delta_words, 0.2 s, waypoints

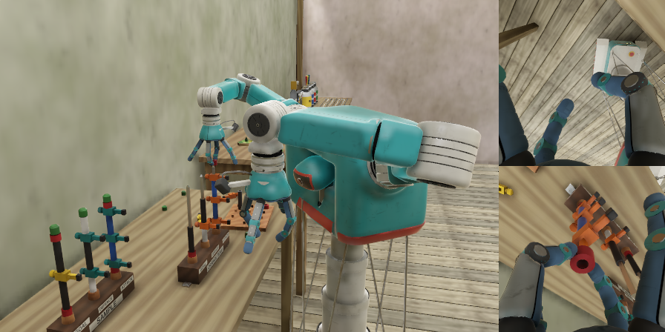R -131 410 1489, 0 100 0, -27 0 -96, 18, tips 0 -16 123, 77 0 121, 0 16 122, -85 0 118. L 28 362 791, 0 100 0, -92 0 39, 30, tips 0 22 123, 96 0 109, 0 -22 123, -96 0 108. Base. Camera 728, -1 28 96, 100 2 0

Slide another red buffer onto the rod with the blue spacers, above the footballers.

R down 20 near 1 tipaway 0 close 15t500506497i501500500m500493497r499500499 L right 0 open 1t500500500i500500500m500500500r500500500 B500500500
